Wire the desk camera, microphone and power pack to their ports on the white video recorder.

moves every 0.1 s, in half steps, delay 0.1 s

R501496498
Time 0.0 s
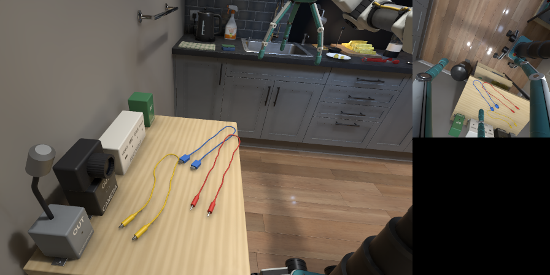C534 R566538430500600500485500401175t500404700i583548700m417548700e637505465

R495502487500498500500t500506500i495497500m505497500
R483508471500492500500t500512500i490494500m510494500
R469514456500486500500t500512500i490494500m510494500
R452520438500480500500t500511500i491495500m509495500
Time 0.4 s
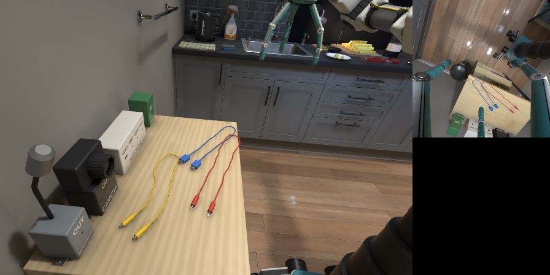C534 R564539427500600500488500401160t500414700i575543700m425543700e635506465

R438528420500474500500t500511500i490495500m510495500e408516495
R426534405500470500500t500511500i491495500m509495500e394510488
R422536398500466500500t500511500i491495500m509495500e391502483
R419538396500466500500t500511500i491494500m509494500e394494478
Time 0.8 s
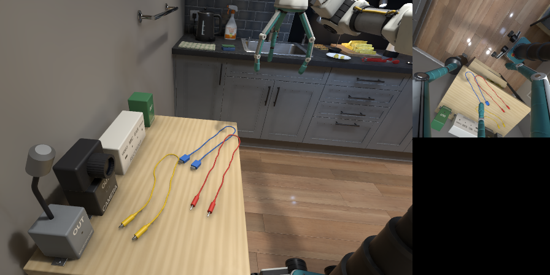C534 R554544415500600500503500400132t500428700i563537700m437537700e618510464

R421538396500466502500t500511500i491494500m509494500e396488472
R419536396500466502500t500511500i490494500m510494500e399480467
R422538398500466502500t500511500i490495500m510495500e400486460
R422538398500466502500t500511500i490495500m510495500e400488454
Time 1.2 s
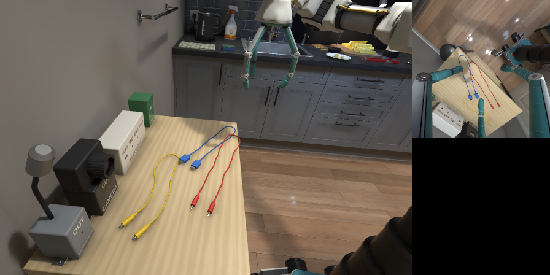C534 R540551398501600501523500403103t500443700i551529700m449529700e598509459

R422538398500466502500t500512500i490494500m510494500e403488449
R422538398500466502500t500512500i490494500m510494500e404494443
R422538398498468500500t500512500i490494500m510494500e407504438
R420540398498468500500t500512500i489494500m511494500
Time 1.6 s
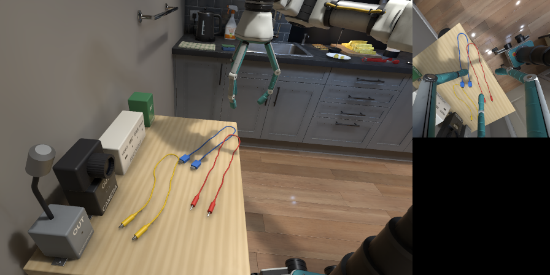C534 R526558381501600501542501409072t500459700i538522700m462522700e579506450

R420538398498466500500t500513500i489494500m511494500
R421538396500466502500t500513500i489494500m511494500
R422538398500466502500t500513500i489494500m511494500
R422538398500466502500t500506500i489493500m511493500
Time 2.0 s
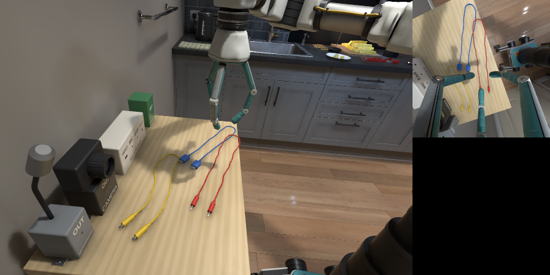C534 R512565364502600501559500419040t500477700i524514700m476514700e562508436

R420538398499466502500t500505500i495497500m505497500
R422538398499466502500t500502499
R422540398499468502500t500507498i494497498m506497498
R422540399500468502500t500501500i498499500m502499500
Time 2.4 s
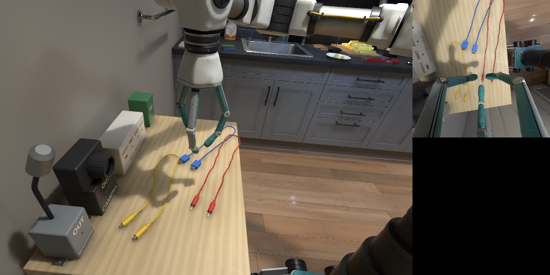C534 R498572347502600501573499432024t500484699i517510700m483510700e549511420

R426542405500468502500t500499501i499499500m501499500
R434548413500472502500
R442554423499474502500
R452560438499480502500
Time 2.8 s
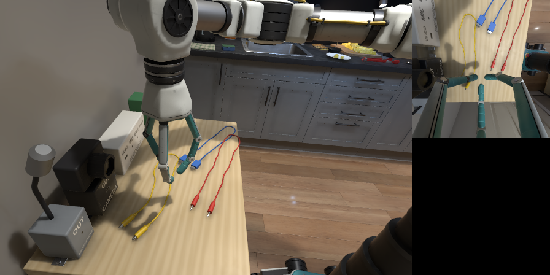C534 R485580331502600501584499446020t500484700i514508699m486508699e540513402

R464566451499484502500
R476568467501490504500
R487566479500494502500
R493556489500496502500
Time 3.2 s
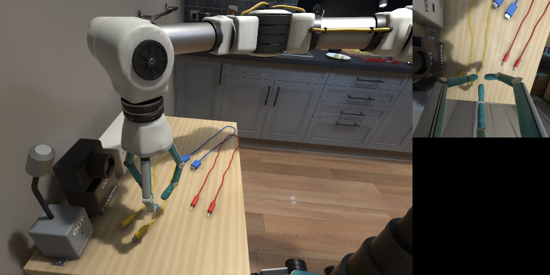C534 R479591324501600501589499454020t500484700i514508699m486508699e537518390

R499544494
R501530498
R501514498
R501504498
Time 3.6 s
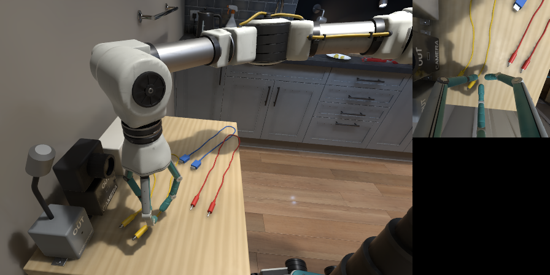C534 R478599323501600501590500455020t500484700i514508699m486508699e537522388

hold
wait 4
R503496497
R505496495
hold
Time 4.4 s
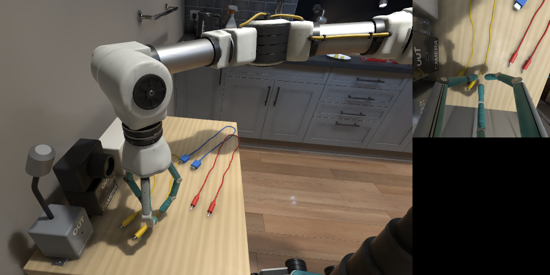C534 R478599323501600501590500455020t500484700i514508699m486508699e537522388

hold
hold
R497504495
R493510487
R489518482
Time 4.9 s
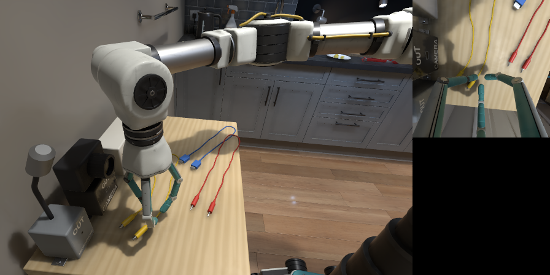C534 R478599322501600501589500455020t500484700i514508699m486508699e537522388

R487520480
R489522482
R493522489
R498520492
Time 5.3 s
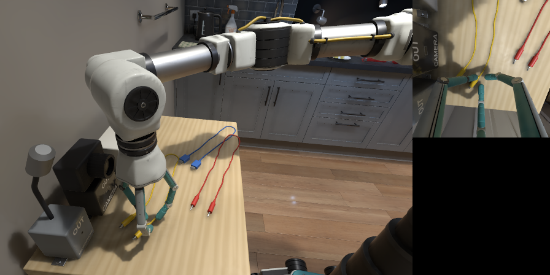C534 R476602320501600501589500455020t500484700i514508699m486508699e537524383

R499518496
R501514498
R501512498
R502508500
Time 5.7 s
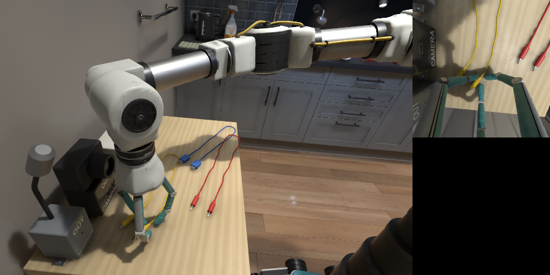C534 R475606319501600501589500455020t500484700i514508699m486508699e537525382

hold
R502506500500500500500
Rt500499500
hold
hold
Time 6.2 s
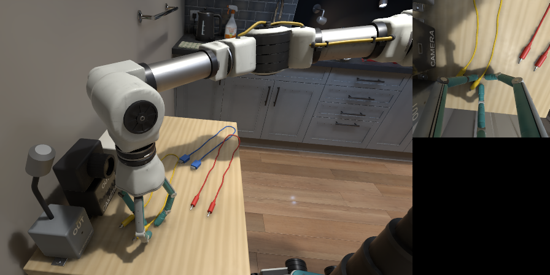C534 R475606319500600501589500455020t500484699i514508699m486508699e537526382

R502504500t500504500i496498500m503498500
R502502500
Rt500504500
Rt500504500i496498500m503498500
R504504499t500505500i496498500m503498500
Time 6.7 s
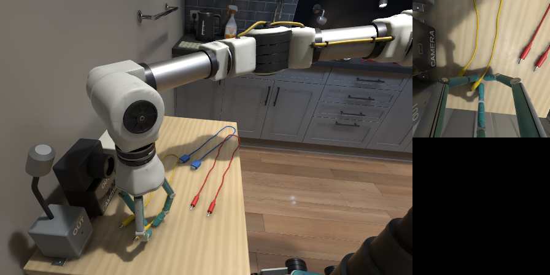C534 R475606319500600501589500455013t500487699i511506699m488507699e537526382

Rt500499500i496498500m499500500
Rt500499500i496497500
Ri496497500
Ri496497500
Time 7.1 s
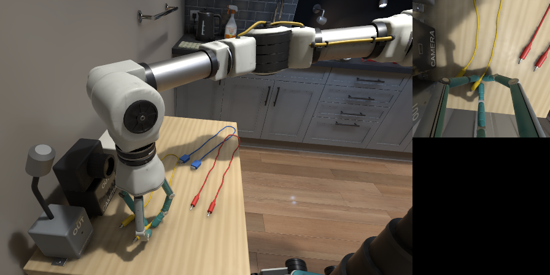C534 R475606319500600501589500455011t500487700i508505700m488507699e537526382

Ri495497500
R501504498
Ri495497500
R501502498i495497500
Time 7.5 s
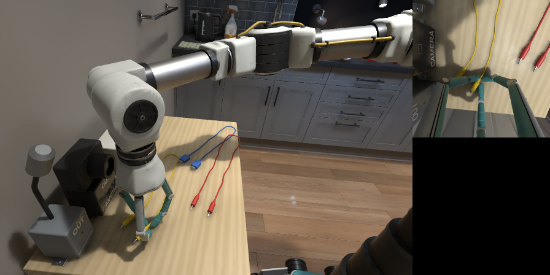C534 R475606319501600501589500455010t500487700i505503700m488507699e537526382

R501500498i495497500
R501496498t500501499i498499499
R501490498t500508497i491495495m508496497
R501484498t500514495i484491492m516491494
